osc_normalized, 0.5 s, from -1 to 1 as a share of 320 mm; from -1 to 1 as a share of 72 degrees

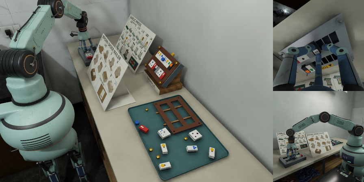R 577 -320 66, 0 0 -100, 61 -79 0, 24, tips 0 -20 146, 17 10 146, -18 11 146. Base. Camera -855 -244 792, 73 -25 -64, -32 -95 0

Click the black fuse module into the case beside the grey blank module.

[-0.110, 0.033, 0.139, 0.002, -0.002, -0.057, 0.64, 0.000, -0.010, 0.003, 0.011, 0.006, 0.001, -0.011, 0.004, 0.002, 0.000, 0.000, 0.000]
